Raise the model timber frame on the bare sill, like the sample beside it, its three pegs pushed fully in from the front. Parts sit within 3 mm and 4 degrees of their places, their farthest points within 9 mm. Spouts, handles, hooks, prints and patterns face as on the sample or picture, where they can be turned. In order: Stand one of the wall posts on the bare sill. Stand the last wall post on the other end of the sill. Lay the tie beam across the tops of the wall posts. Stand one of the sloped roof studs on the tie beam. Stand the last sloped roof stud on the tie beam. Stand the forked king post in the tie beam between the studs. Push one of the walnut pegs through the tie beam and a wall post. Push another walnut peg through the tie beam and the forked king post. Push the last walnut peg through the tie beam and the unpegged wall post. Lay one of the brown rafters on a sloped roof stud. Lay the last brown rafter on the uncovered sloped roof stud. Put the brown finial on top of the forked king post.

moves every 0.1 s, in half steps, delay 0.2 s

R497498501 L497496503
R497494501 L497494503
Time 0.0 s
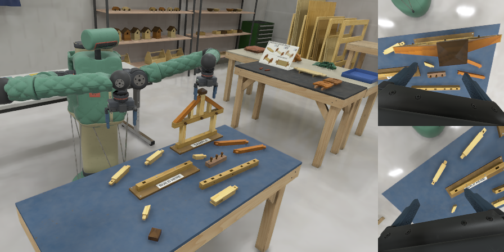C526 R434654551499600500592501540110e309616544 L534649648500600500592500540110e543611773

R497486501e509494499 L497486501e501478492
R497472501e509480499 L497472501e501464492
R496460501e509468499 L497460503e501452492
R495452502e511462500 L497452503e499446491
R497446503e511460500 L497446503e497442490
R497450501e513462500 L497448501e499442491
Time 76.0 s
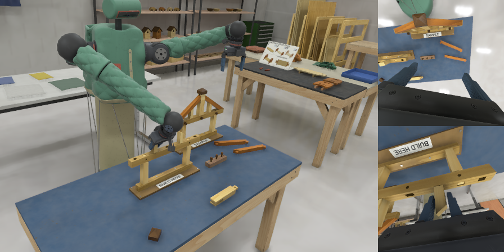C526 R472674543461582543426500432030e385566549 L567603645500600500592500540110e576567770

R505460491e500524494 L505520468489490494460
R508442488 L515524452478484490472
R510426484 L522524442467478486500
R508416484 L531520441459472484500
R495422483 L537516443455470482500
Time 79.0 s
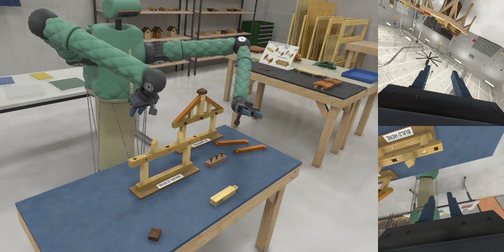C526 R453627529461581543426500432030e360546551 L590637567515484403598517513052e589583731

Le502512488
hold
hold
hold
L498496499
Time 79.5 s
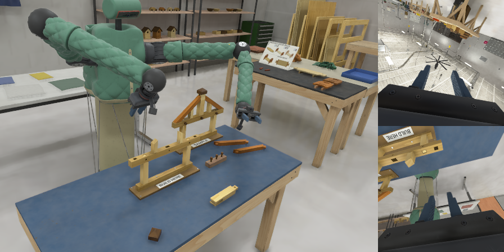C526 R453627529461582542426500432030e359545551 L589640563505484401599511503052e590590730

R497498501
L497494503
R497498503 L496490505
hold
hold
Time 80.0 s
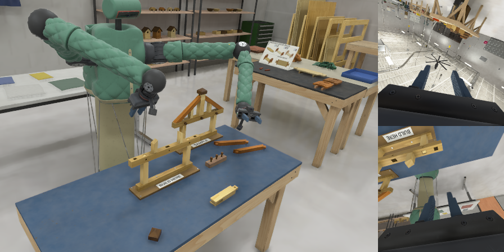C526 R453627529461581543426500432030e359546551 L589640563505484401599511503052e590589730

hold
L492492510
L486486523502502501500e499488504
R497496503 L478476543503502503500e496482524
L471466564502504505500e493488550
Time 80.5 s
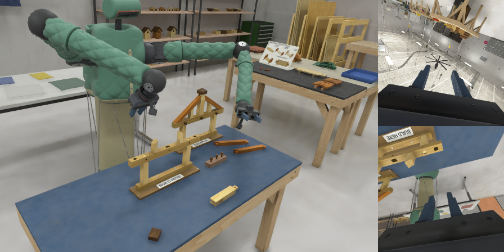C526 R453627529461581543426500432030e360546551 L588639564505484401599511503052e590589731

L462460584503504510500e488516587
L457456591504506512500e482548606
L454460588504506514500e476570610
L454464577505508515500
L459476558505508515500
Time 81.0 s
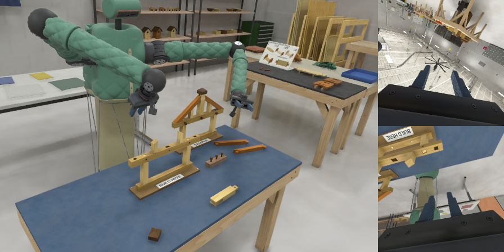C526 R453627529461582543426500432030e360545551 L580631583502488401598519500052e586594754

L464484536505508515500
L473492518504506512500
Re518510498 L479496505506506508500e502502494
L485500499504504506500e505500487
L490498499502502505500e505504485
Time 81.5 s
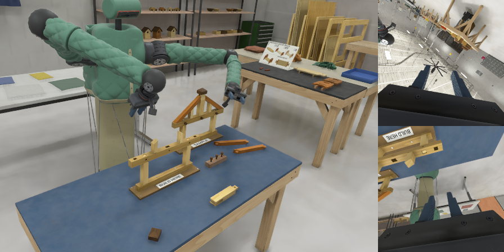C526 R453627529461581543426500432030e360546551 L571627593497492400595531495052e580611773

L491502501501502504500e505510487
L490500499501502504500e505516487
L489502496502502505500e504522482
L489502494502502505500e505518480
L490506492e507514481
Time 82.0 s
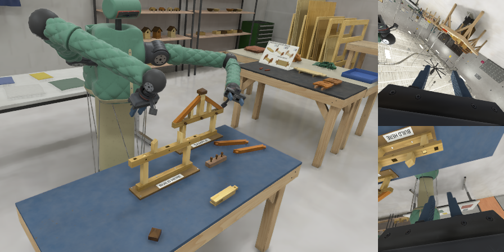C526 R453627529461581543426500432030e360546551 L570629592495494400593536493052e579618773

L494504492503502503500e507508479
L495504490503502503500e505524479
L494508487503504503500
L492514480502504505500
L493516472505504504500
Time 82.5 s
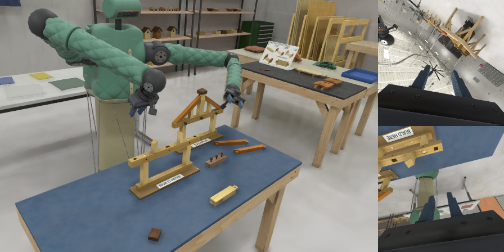C526 R453627529461581543426500432030e360546551 L569631588494496400592539493052e582616768

L494518468508506503500
L493520466508506503500
L495520466508506503500
L496516469506504500500
L495518471507504498500
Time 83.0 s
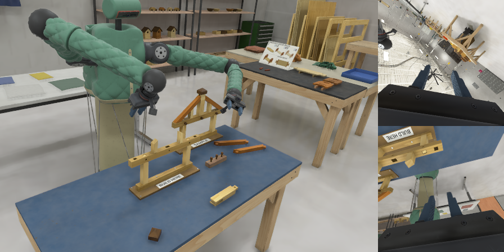C526 R453627529461581543426500432030e360546551 L568637579489501401590543490052e583625761

L497518473507504498500
L497518473509506499500
L497518473509506499500
L495516473508504496500
L495518473508504496500
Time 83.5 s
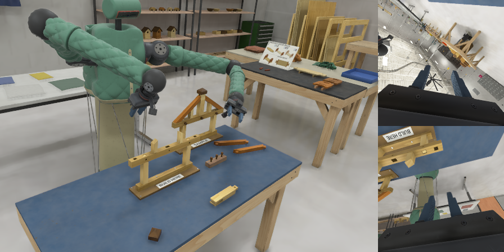C526 R453627529461582543426500432030e360546551 L567642572485507401590543489052e585625752

L497516473510504497500
L495520471510506497500e512482449
L495518466510506495500e511484445
L492524463513506494500e510490436
L495526460513506492500e510486436
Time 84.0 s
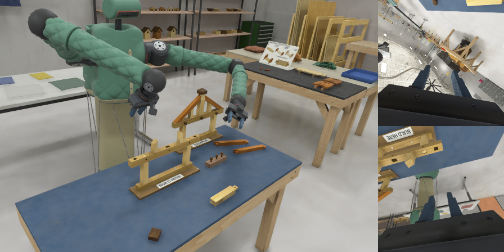C526 R453627529461581543426500432030e360546551 L567648564481515403590542489052e588620744

L494528462513508492500e509476431
L492530457516510491500e508476422
L494536451520510486500e506472415
L490548444526512481500e504466393
L489554435531516479500e500458375
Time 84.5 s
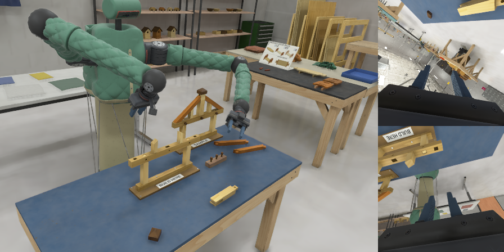C526 R453627529461581543426500432030e360546551 L566657553475529408592537486052e590613729

L489560435534518476500e493468370
L488560437537520473500e486474366
Re520510497 L486564442540522472500e478476363
L486562449540522470500
L487558457541522468500
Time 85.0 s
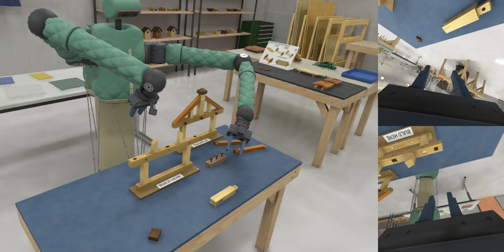C526 R453627529461581543426500432030e360545551 L564673536471559425595521479052e589603703

L487552464543522468500
L485552469544524467500
L487550476545524467500e443498366
L487546483545524467500e439508372
L487546489545526467500
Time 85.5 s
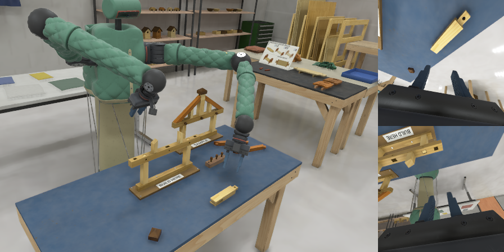C526 R453627529461581543426500432030e360545551 L562689525479588458593505464052e581595671

L487542495544526467500
L489542502545526467500
L490538505544524467500
L490540509544524467500
L493536513541524468500e419544404
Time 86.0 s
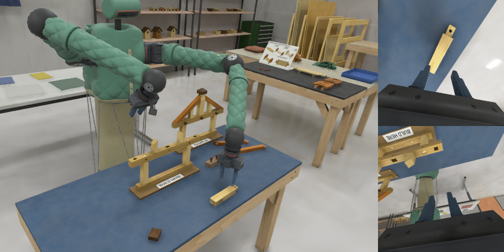C526 R453627529461581543426500432030e360545551 L560701523502600500583498444052e566593644

L495536515537522473500e430562420
L498536516531516479500e443566438
Re519518494 L500534517521510484500e460566458
Re519520494 L500526513510506491500e474562476
L501518509e484554484
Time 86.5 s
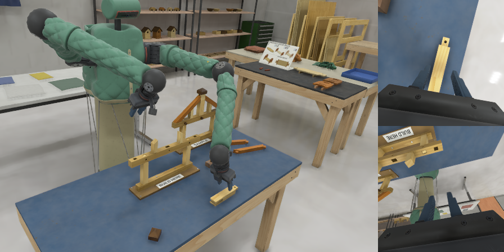C526 R453627529461582543426500432030e360545551 L559711526528592528571500429052e551599625

hold
hold
hold
L499504502
L501514504
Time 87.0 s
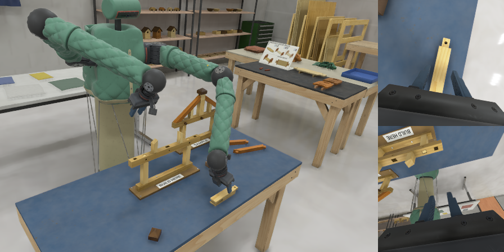C526 R453627529461582543426500432030e360545551 L559715527530590530570500428052e550605625

L504530508
L507538511
L506538513
L505532510498500499500
L502520505
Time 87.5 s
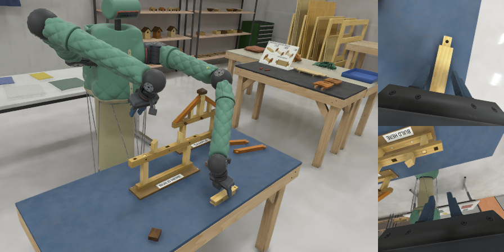C526 R453627529461581543426500432030e360545551 L561722529530590530570501428052e550609625

L502512505
hold
hold
L497496501500500500460
L497496501500500500460
L497496501500500500460
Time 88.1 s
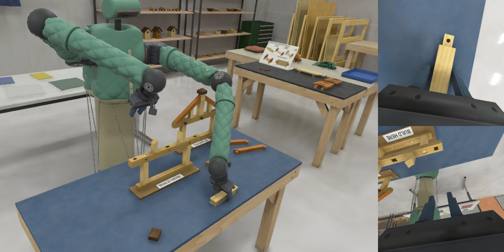C526 R453627529461582543426500432030e360545551 L562727530530591529570500428052e550612625

L497496501500500500460
L497496501500500500490
L497496503500500500490
L497496503500500500490
hold
hold
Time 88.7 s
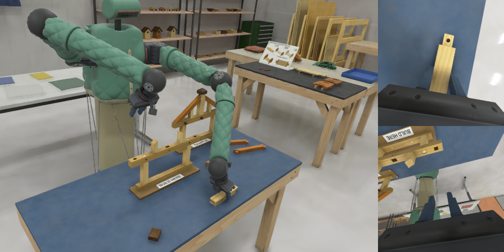C526 R453627529461581543426500432030e360545551 L562727530530591529570500428035e550612625

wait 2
L497488501502502501500
L497478503503504503500
L492462504507508509500
L490452505511512517500
L483440507517518525500
L477436511521524531500
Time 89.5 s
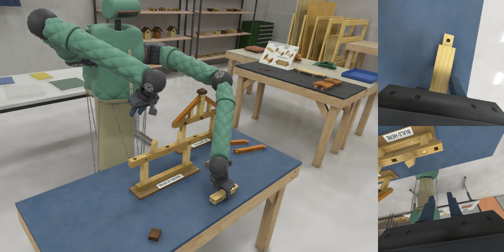C526 R453627529461581543426500432030e360545551 L561724530529591530568503427035e551610625

L470436513523530538500
L466440513523532542500
L463444515522532546500
L461446516519530547500
L458446517516530550500
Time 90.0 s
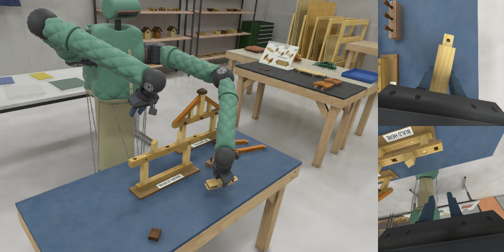C526 R453627529461582543426500432030e360545551 L556710532512590541547531417035e552607627

L455446518514530551500
L455444520510528550500
L450442521509528552500
L448442520507526551500
L445442519505524553500e479510480
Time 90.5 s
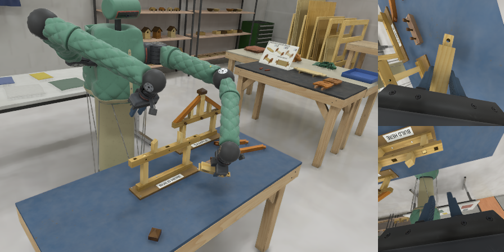C526 R453627529461581543426500432030e360545551 L545695536485582556499556417035e553608628

L442440520501522551500e483496481
L440434521498520552500e486488485
L434434524498518552500e488490487
L430432524497516550500
L425430527494514547500
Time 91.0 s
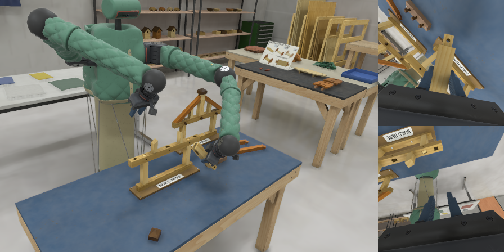C526 R453627529461581543426500432030e360545551 L531681542463567564455547424035e555605630

L422424528494512547500
L418424528494510542500
L409424529493508538500
L408430531495504532500
L408438531495504526500
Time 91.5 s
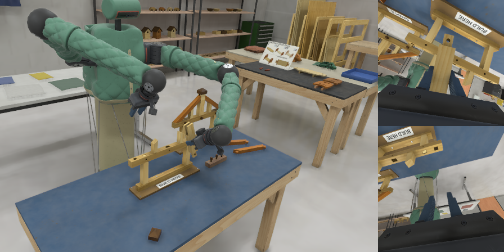C526 R453627529461581543426500432030e360545551 L512663548446551567431519430035e559604635

L418458528498502518500e495506496
Re517518493 L430478524498500512500
L447502517
L464522511
L479522505500500500500
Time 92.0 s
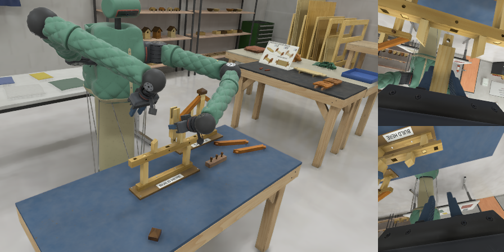C526 R453627529461582543426500432030e360544551 L491650556438542567427501432035e563603639

L490520505
L495510502
hold
L497498501500500500500
hold
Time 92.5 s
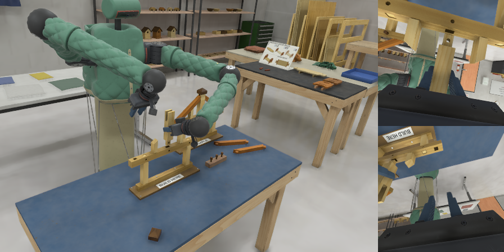C526 R453627529461581543426500432030e360545551 L487655557438541567427500432035e562607639

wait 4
L496498501
hold
hold
hold
L497498503
